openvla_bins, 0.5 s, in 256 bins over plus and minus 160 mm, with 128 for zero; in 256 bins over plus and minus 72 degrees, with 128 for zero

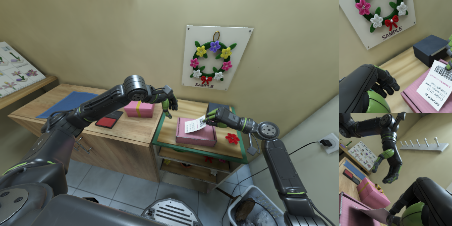R 170 38 536, -60 16 78, -63 -69 -34, 0, tips 16 38 124, 17 49 125, 6 45 63, -10 43 56, -22 42 51. L 14 -5 530, 33 73 60, -42 68 -60, 40, tips 15 -19 124, 21 -74 125, 4 -75 125, -13 -75 121, -28 -77 109. Base. Camera 1346, 0 -70 -71

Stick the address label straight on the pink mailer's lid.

133 139 135 128 130 130 0 128 128 128 128 128 128 128 128 128 128 128 128 128 128 128 159 144 137 130 113 125 107 128 128 128 128 128 128 128 128 128 128 128 128 128 128 128 128 128 128
